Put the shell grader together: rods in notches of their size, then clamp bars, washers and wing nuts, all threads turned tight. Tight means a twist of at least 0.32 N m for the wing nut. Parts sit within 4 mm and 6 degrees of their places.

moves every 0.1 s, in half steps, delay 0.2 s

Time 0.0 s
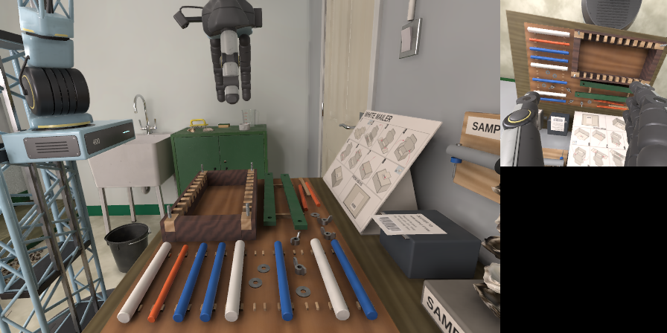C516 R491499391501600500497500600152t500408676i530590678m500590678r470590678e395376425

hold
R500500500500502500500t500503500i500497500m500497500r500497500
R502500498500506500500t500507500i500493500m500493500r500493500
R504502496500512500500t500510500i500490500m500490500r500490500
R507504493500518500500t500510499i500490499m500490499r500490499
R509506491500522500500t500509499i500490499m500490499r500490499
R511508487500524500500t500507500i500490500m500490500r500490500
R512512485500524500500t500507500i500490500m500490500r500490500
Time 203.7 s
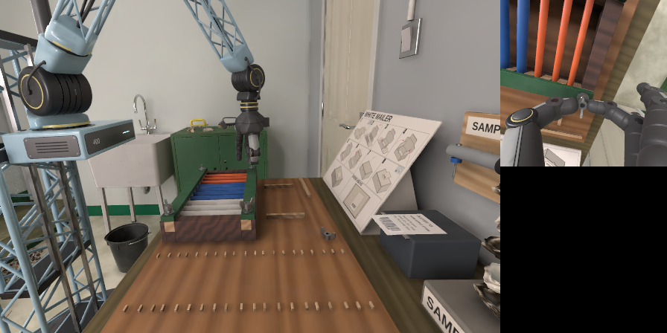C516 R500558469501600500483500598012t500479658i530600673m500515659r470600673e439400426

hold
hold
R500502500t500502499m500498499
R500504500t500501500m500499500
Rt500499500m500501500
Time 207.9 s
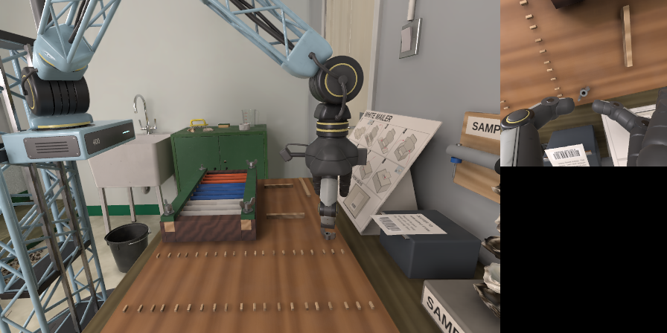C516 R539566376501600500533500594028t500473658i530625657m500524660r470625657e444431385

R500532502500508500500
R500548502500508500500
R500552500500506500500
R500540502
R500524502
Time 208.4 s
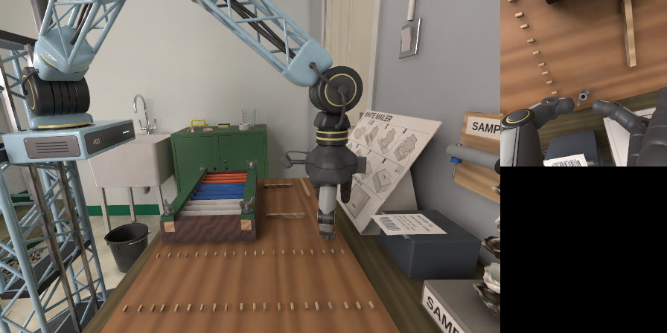C516 R539571376501600500537500593028t500473658i530625657m500524660r470625657e446434385

hold
hold
R500500498
Rt500504500m500497500
Rt500505500m500495500
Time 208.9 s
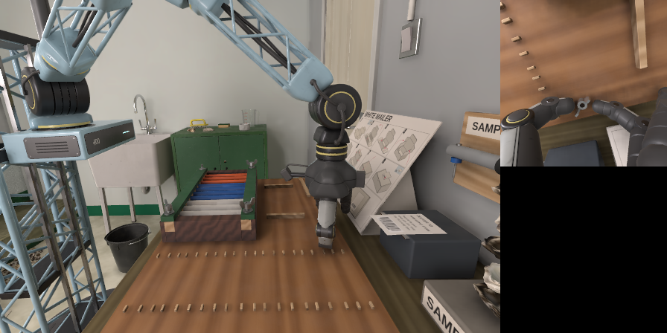C516 R539577377501600500538500592028t500473658i530625657m500524660r470625657e448437385

hold
Rt500504500m500495500
Rm500495500
Rt500503500m500495500
Rt500503500m500495500
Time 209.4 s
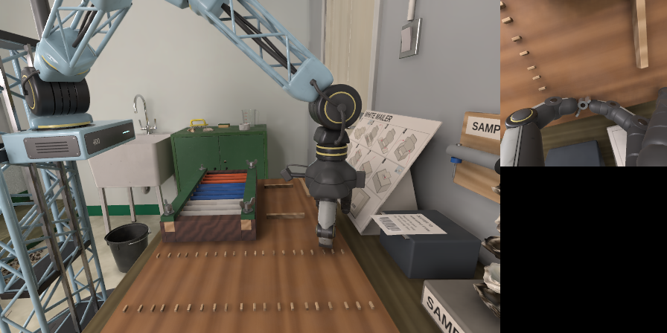C516 R539577376501600500538500592017t500478658i530625657m500518660r470625657e448437385

Rt500499500m500499500
Rt500501499i500497502m500497498r500498501
Rt500502498i500493506m500496497r500494505
Ri500493506r500493506
Rt500503498i500492506m500495498r500492506
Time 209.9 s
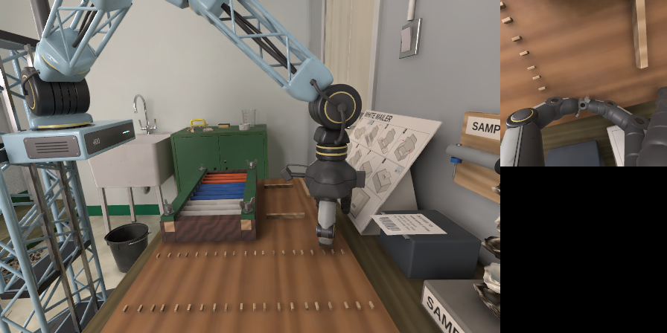C516 R539577376501600500538500592013t500479658i530623659m500515660r470623658e448437385

Rt500503499i500492506r500492506
Ri500492506m500496499r500492506
Ri500492506r500492505
R500498500r500492505
R498492500
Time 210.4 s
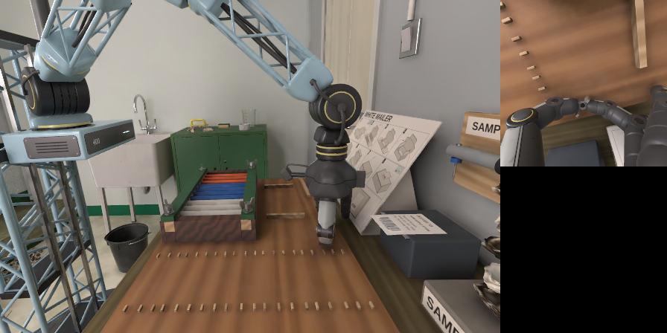C516 R539577376501600500538499592011t500480658i530617664m500515660r470612667e448437385

R491480509t500503499i500492505m500495498r500494503
R480468524i500492505
R461458548i500493504r500496502e474442519
R441454573i500493504e465424528
R425452588e460414538
